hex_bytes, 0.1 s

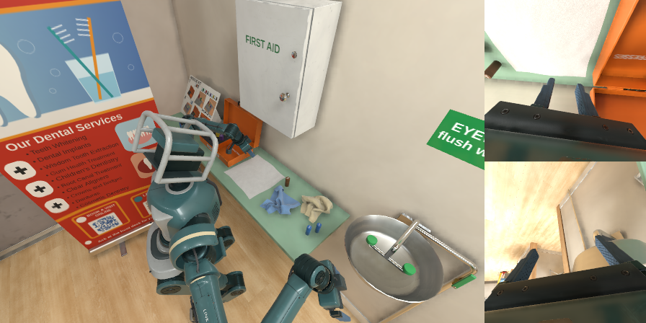R 264 754 208, 57 82 -4, 7 0 100, 110. L 17 827 944, 45 87 20, -41 0 91, 41. Base. Camera 935, -3 69 73, 100 4 0

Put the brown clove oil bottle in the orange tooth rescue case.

8008008008008008000007B171483D8397F886CA12800800800
